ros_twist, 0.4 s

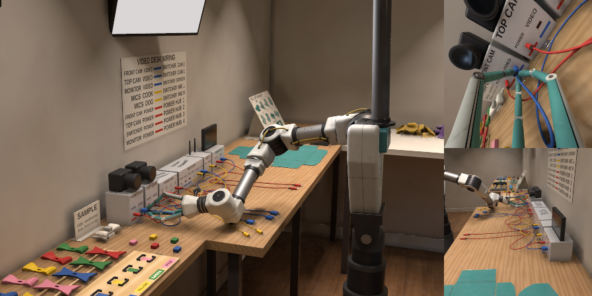R 781 2 39, 97 1 -24, -24 1 -97, 6, tips 0 -15 200, 7 4 200, -4 4 200. Base. Camera -145 1704 717, 35 -91 -22, -93 -36 0

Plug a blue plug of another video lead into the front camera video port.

twist: {linear: {x: 0.009, y: -0.002, z: 0.003}, angular: {x: 0.00, y: 0.00, z: 0.00}}
gripper: {position: 0.000}
thumb: {thumb_x: 0.000, thumb_y: 0.014, thumb_z: -0.005}
index: {index_x: 0.000, index_y: 0.000, index_z: 0.000}
middle: {middle_x: 0.000, middle_y: 0.000, middle_z: 0.000}
cmd_vel: {linear: {x: 0.000, y: 0.000}, angular: {z: 0.000}}
